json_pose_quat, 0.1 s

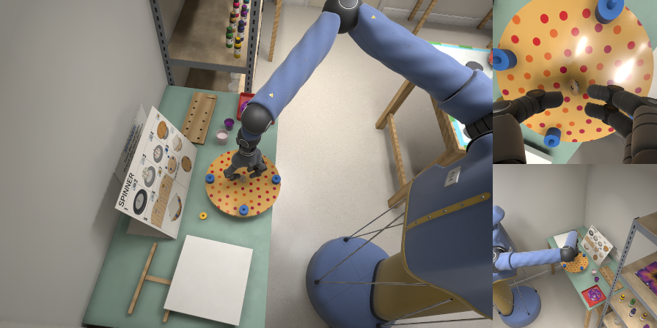R 754 11 106, 0 0 -100, -75 -66 0, 32, tips 0 -28 158, 15 26 160, -15 26 160. Base. Camera 599 550 1114, 14 -50 -85, -93 -37 6
{"arm": {"position": [0.754, 0.011, 0.106], "rotation": [0.001, -0.910, 0.414, -0.002], "gripper": 0.032, "thumb": [0.000, -0.028, 0.158], "index": [0.015, 0.026, 0.160], "middle": [-0.015, 0.026, 0.160]}, "base": [0.000, 0.000, 0.000]}

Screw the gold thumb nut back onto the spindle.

{"arm": {"position": [0.754, 0.010, 0.107], "index": [0.015, 0.026, 0.159], "middle": [-0.015, 0.026, 0.159]}}
